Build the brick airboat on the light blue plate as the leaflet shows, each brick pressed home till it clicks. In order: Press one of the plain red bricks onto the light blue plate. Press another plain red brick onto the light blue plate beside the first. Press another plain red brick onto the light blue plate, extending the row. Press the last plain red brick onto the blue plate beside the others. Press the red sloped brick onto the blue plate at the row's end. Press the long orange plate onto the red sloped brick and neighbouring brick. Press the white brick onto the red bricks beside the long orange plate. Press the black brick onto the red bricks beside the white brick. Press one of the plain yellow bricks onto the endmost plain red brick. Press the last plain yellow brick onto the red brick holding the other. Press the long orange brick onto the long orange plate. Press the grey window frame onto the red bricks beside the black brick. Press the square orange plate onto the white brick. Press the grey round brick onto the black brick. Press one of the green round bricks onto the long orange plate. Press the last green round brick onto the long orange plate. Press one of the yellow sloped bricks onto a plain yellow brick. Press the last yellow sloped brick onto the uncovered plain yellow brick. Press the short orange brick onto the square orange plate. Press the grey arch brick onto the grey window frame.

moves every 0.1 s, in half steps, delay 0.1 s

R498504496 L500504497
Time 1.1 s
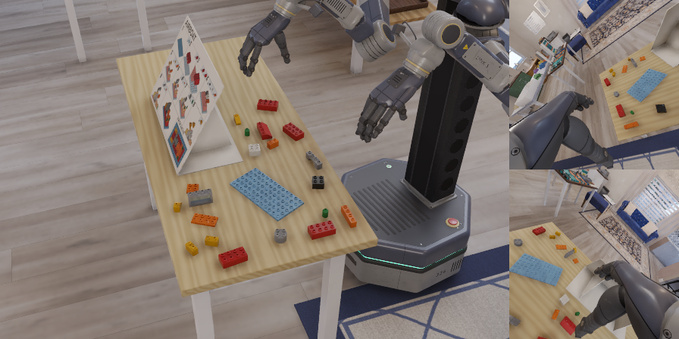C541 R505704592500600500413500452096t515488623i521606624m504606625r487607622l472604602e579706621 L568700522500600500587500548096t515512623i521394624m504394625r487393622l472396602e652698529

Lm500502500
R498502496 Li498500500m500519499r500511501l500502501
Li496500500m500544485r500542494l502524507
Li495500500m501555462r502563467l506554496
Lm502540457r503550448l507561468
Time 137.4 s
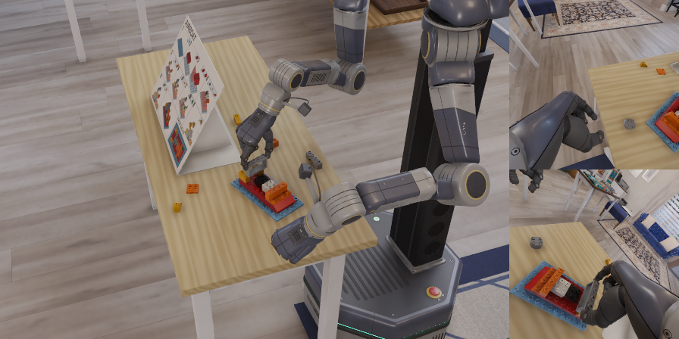C541 R497752553500600500423500436038t515511625i515583625m506545563r490542556l478542551e564733620 L516747478507582556588469535012t515472624i515434625m506457574r490460566l479461560e608718483

hold
R501510498495498493500
R498516499487498486500
R496516503485498485500
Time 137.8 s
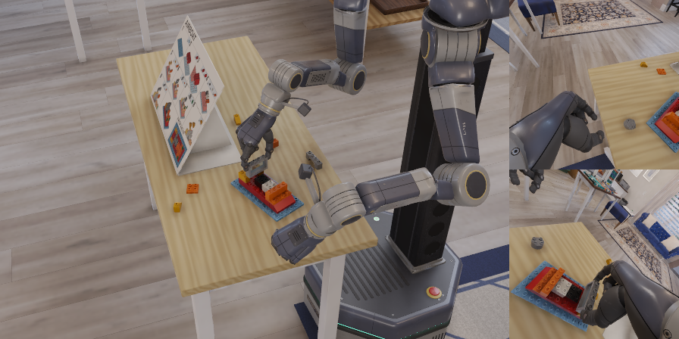C541 R497753553504600497424501436038t516511625i515583625m506545563r490542556l478542551e564733620 L516747478507582556588469535012t515472624i515434625m506457574r490460566l479461560e608718483

R495512504486500488500
R497506505490500492500
R501504503498500499500
R505506496508500507500
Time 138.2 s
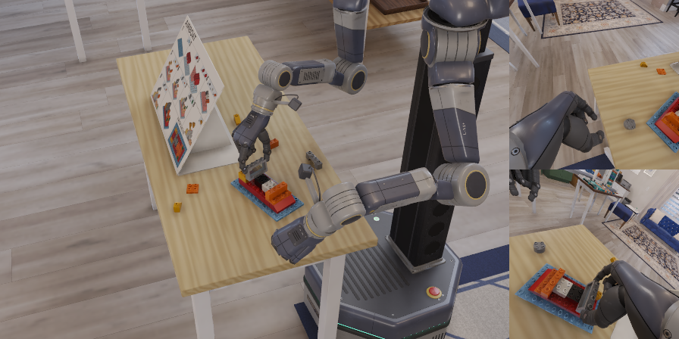C541 R496755554511599488424501435038t515511625i515583625m506545563r490542556l478542551e565733622 L516747478507582556588469535012t515472624i515434625m506457574r490460566l479461560e608718483

R508508489516500513500
R509512487519500515500
R508516489517500514500t500519497r500501500
R507512492511500508500
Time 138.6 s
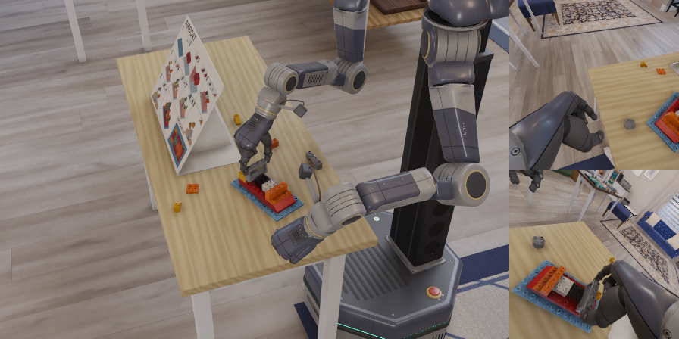C541 R497757553502600499424501435038t516511625i515583625m506545563r490542556l478542551e564733621 L516747478507582557588469535012t515472624i515434625m506457574r490460566l479461560e608718483

R505506496
hold
hold
R503506499497502501500
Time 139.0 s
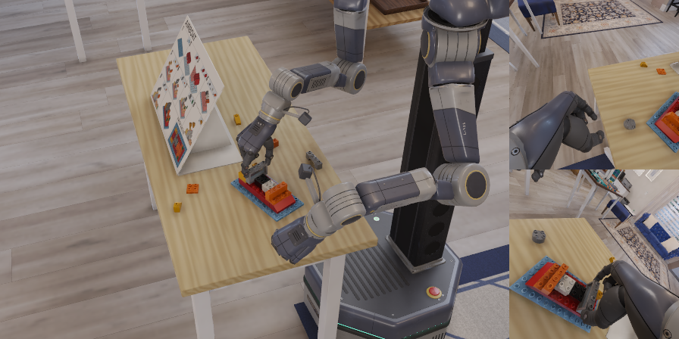C541 R497758553499600502424501435038t515511624i515583625m506545563r490543556l478542551e564733621 L516747478507582556588469535012t515472624i515434625m506457574r490460566l479461560e608718483

R503508499
R504508497
hold
R504504497
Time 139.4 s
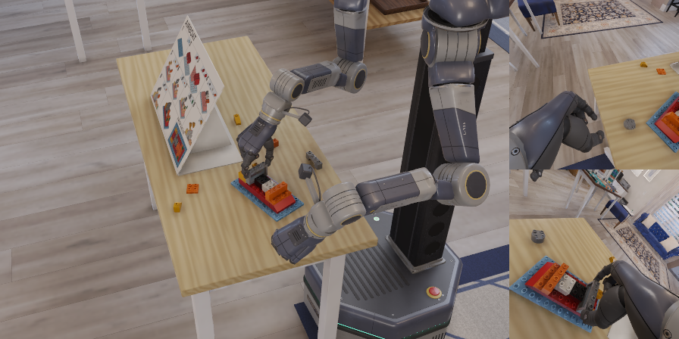C541 R497759553499600501423500436038t515511624i515583625m506545563r490543556l478542551e565733622 L516747478507582556588469535012t515472624i515434625m506457574r490460566l479461560e608718483

R504504500
R503506499
R501508498
R501512498
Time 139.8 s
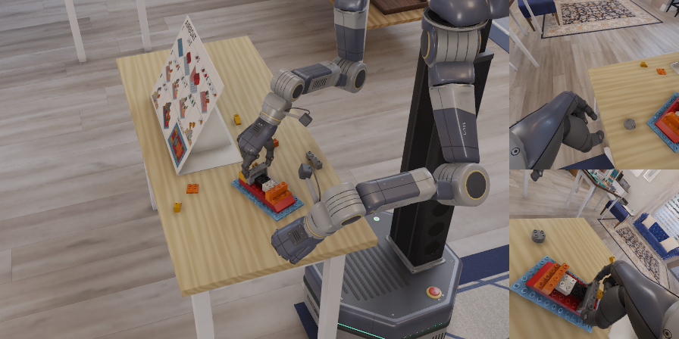C541 R497759553499600501423500436038t515511624i515583625m506545563r490543556l478542551e565733623 L516747478507582556588469535012t515472624i515434625m506457574r490460566l479461560e608718483

R504516497
R503518499t500519498i502483498
R503522499
hold
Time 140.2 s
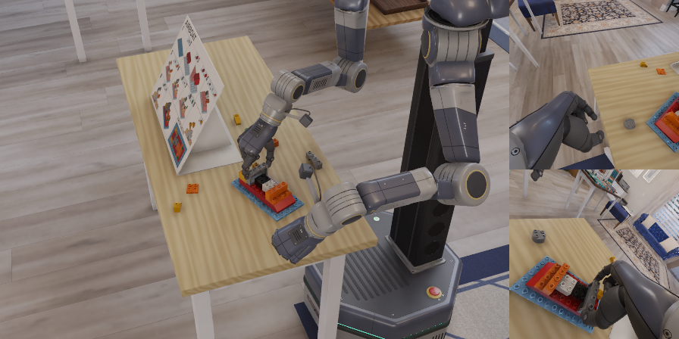C541 R497760553499600501423499436039t515510624i515583625m506545563r490543556l478542551e565733623 L516747478507582556588469535012t515472624i515434625m506457574r490460566l479461560e608718483

Rt501518499i502484499
Ri502485499
Rt501517499
R503516499t500513499i501489499
R503512499t500504500i500496500
R503508499t500499500i500501500
R503504499t500498500i500502500
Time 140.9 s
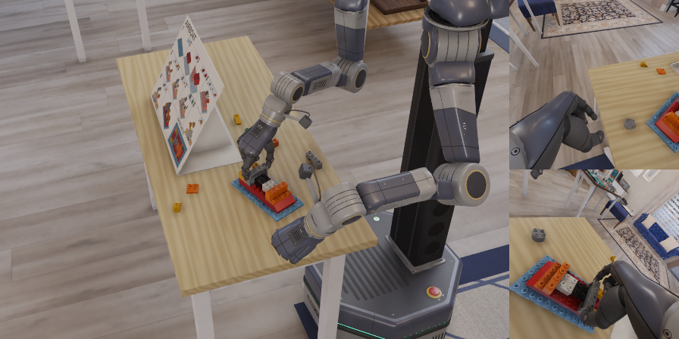C541 R497761553499600501423500436041t514509624i515584625m506545563r490543556l478542551e565733623 L516748478507582557588469535012t515472624i515434625m506457574r490460566l479461560e608718483

R503500499t500497500i500503500
R503498499t500496500i500504500
R503494499i500504500m500499505r500499502l500498504
R503476499i500502500m500498507r500498506l500499503
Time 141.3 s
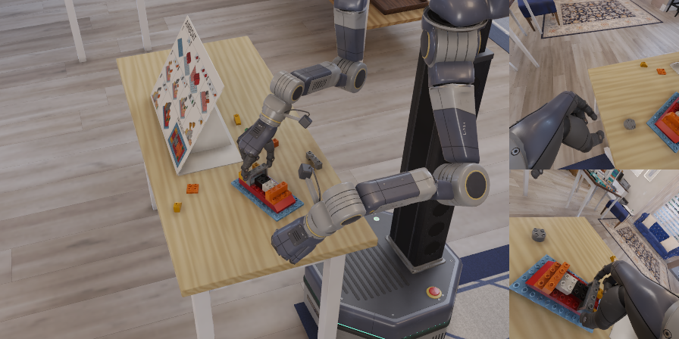C541 R497760553499600501423500436046t515505624i515589625m506544564r490543557l478541552e565733623 L516747478507582556588469535012t515472624i515434625m506457574r490460566l479461560e608718483

R506460501m500499507r500499504l501498506
R520468513m500500506
R536490526498500499500r500500502l500500503
R539504528m500500503l500500502
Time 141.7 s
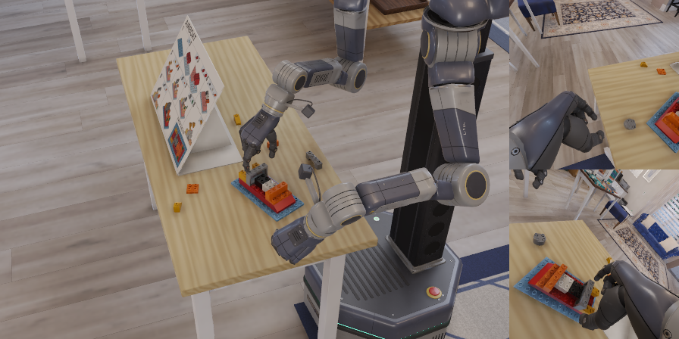C541 R501754556499600500423500436047t514504624i515589625m506543573r490541561l478539557e566733626 L516748478507582557588469535012t515472624i515434625m506457574r490460566l479461560e608718483

R531508522499500497500r500500502
R519508511t501500500r500500502
R508510502r500500502l501500501
R504514497r500500502
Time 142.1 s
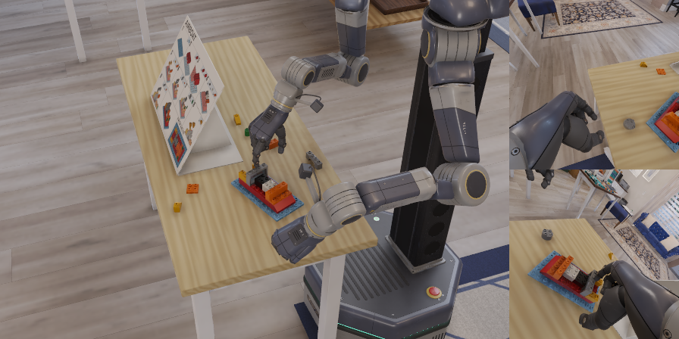C541 R505755560500600500423500436047t515504624i515589625m506543574r490541564l478539559e568733631 L516747478507582557588469535012t515472624i515434625m506457574r490460566l479461560e608718483

R502518496
R503520499r500499501
R504522500
Rr500499501
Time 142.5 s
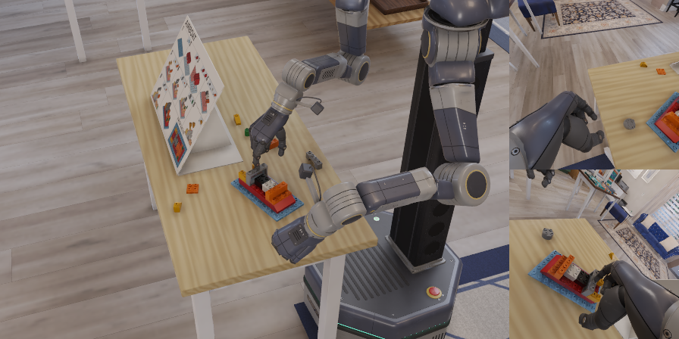C541 R505756560499600498423498436046t515504624i514588625m506543574r490540566l479539559e569733633 L516747478507582556589469535012t515472624i515434625m506457574r490460566l479461560e608718483

Ri501502501
R503512499i501502501
R504506500i501503501
R504500500i501503501
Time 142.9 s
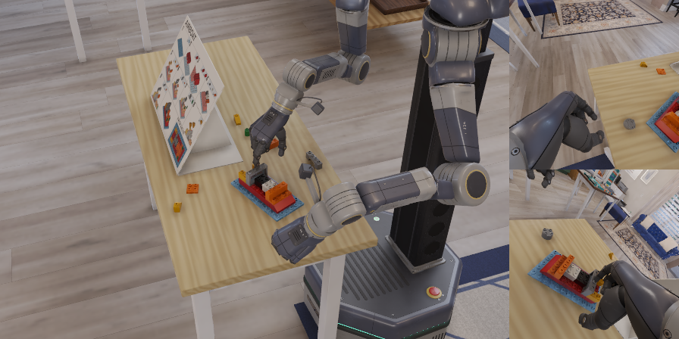C541 R505756560499600499423498436046t515504624i515588625m506543574r490540566l479539559e569733633 L516748478507582556588469535012t515472624i515434625m506457574r490460566l479461560e608718483

R503496499
R504494497i501502500
R504494497
Ri500499499
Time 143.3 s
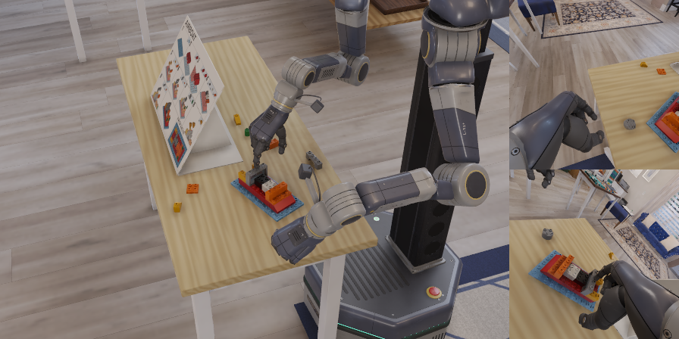C541 R505754560500600500423500436048t515504624i516591626m506543574r490540566l479539559e568733632 L516747478507582556588469535012t515472624i515434625m506457574r490460566l479461560e608718483

hold
hold
hold
R502488496
R502478496
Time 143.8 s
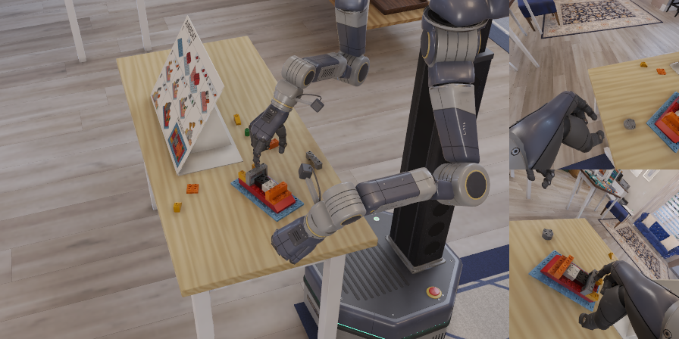C541 R505754560500600500423500436047t515504624i515589625m506543574r490540566l479539559e568733631 L516747478507582556588469535012t515472624i515434625m506457574r490460566l479461560e608718483

R504484497
hold
hold
hold
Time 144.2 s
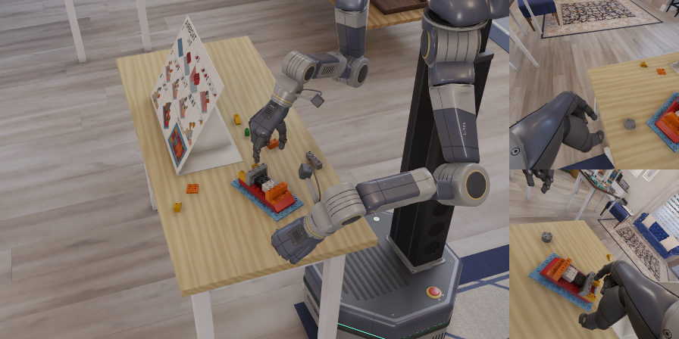C541 R505751560500600500423500436047t515504624i515589625m506543574r490540566l479539559e567733630 L516747478507582556588469535012t515472624i515434625m506457574r490460566l479461560e608718483

hold
Rt500496501i500505501
Rt500490500i500511500
Rt500487499i500511499
Rt500488498i500510498
hold
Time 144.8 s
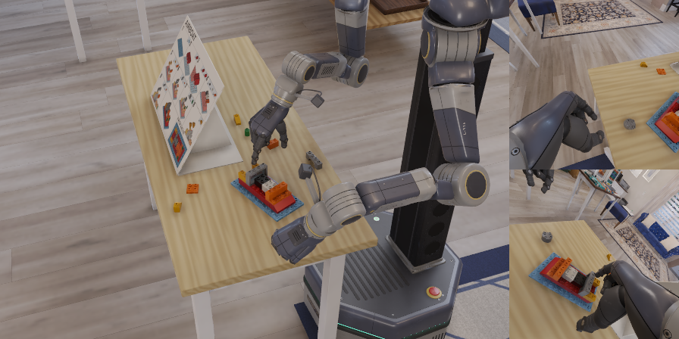C541 R505751560500600500423500436066t515491624i515602625m506543574r490540566l479539559e567733630 L516747478507582556588469535012t515472624i515434625m506457574r490460566l479461560e608718483

hold
hold
hold
R487490495500502500500t500512502i500494502
R465480492500506500500t500516500i500489501
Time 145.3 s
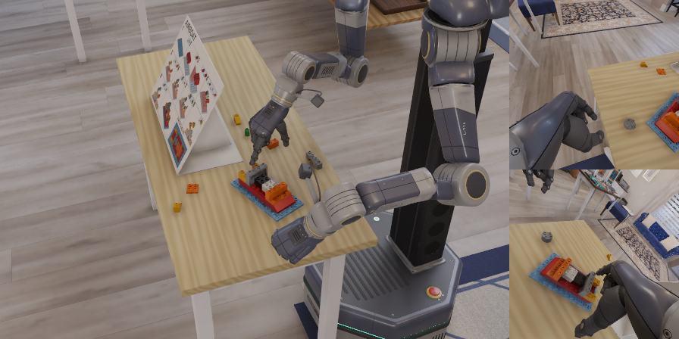C541 R504750560500600500423500437068t515490623i515604624m506543574r490540566l479539559e567733628 L516747478507582556588469535012t515472624i515434625m506457574r490460566l479461560e608718483

R439488487502514501500t500516497i500489501
R418502483502522501500t500512491i500489496
R407508483500532500500t501512484i500488489e476494436
R405510482500536500500t500509488i500486483
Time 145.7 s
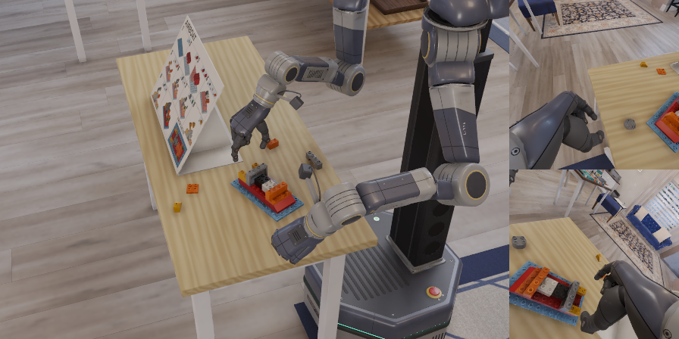C541 R487749557500600500413500450038t516511615i515586621m506543574r490540566l479539559e561732614 L516748478507582556588469535012t515472624i515434625m506457574r490460566l479461560e608718483

R408510481500540500500t500504492i501491487
R404508484499542502500t500503497i501497493
R404510484499540502500t500501500i500501501
R407514483501540503500t500506498i500496498m500500498r500501498l500500499
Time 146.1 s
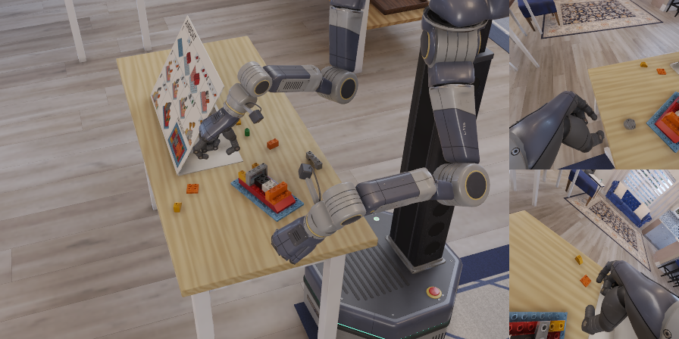C541 R466750554501600500403501477029t516517607i516578608m506543574r490540566l479539559e552727598 L516747478507582556588469535012t515472624i515434625m506457574r490460566l479461560e608718483

R424532485502534501500t500500499i500499499m500501500r500501500l500500501
R447548489500526500500l500500501
R472554494499520502500m500500501r500500501
R493548496501514503500
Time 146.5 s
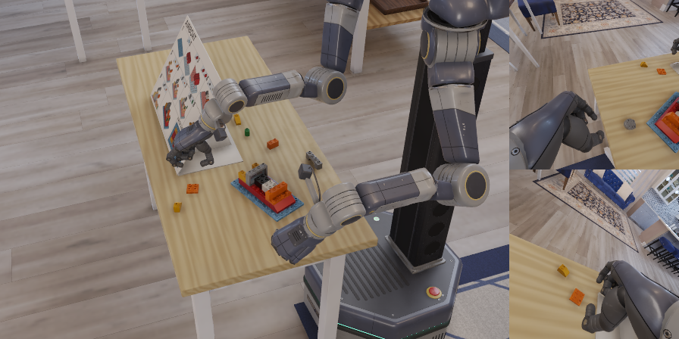C541 R453759552501600500400501498028t516517607i516577607m506544574r490541566l479539560e545722591 L516748478507582556588469535012t515472624i515434625m506457574r490460566l479461560e608718483

R502528496
R504510497
Rl500500499
hold
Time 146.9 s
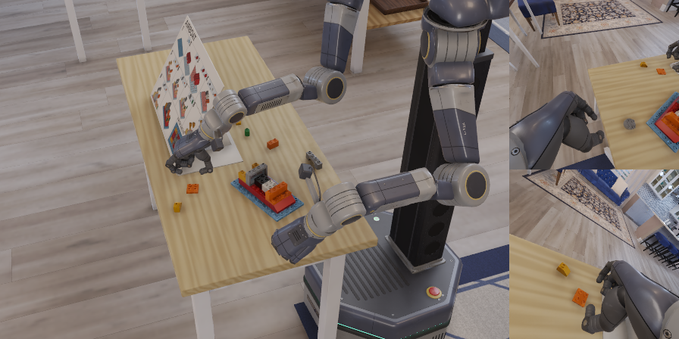C541 R453762552500600500400500501028t516517607i516577607m506543574r490541566l478539560e546722592 L516747478507582557588469535012t515472624i515434625m506457574r490460566l479461560e608718483

hold
hold
hold
R502500496
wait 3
R500520496
R500538496
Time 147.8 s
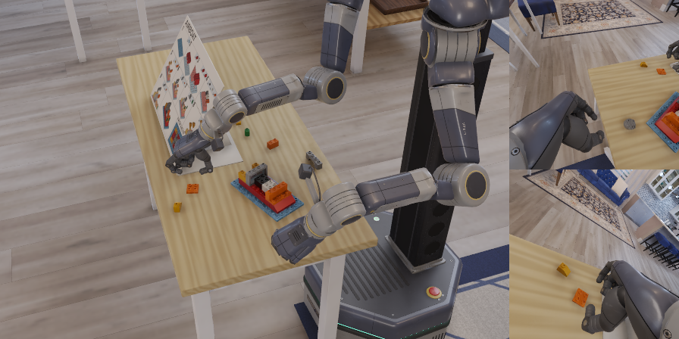C541 R453764551500600500400500501028t516517607i516577607m506543574r490541566l478539559e545722592 L516747478507582556588469535012t515472624i515434625m506457574r490460566l479461560e608718483

R500552496
R502556496
R503550499
R503536499
